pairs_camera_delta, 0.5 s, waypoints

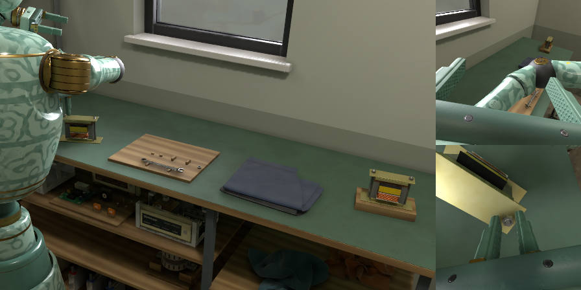R -602 -125 1863, -5 90 43, -68 28 -68, 20. L -538 -409 1627, 96 17 22, 10 55 -83, 110. Base. Camera 815, 7 -91 -42

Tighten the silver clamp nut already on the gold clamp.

R: position x=+1 y=+2 z=+0 rotation rx=+0.3 ry=-10.6 rz=-4.7 grip=+1 | L: position x=+1 y=+0 z=+0 | base forward=+0 left=+0 turn_left=+0.0
